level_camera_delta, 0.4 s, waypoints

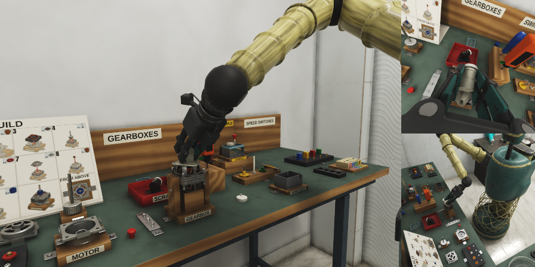R -40 138 658, -40 68 62, 84 0 54, 27. Base. Camera 315, 0 14 99, 100 3 0

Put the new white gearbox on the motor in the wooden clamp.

R500500501499500499518 B500500500
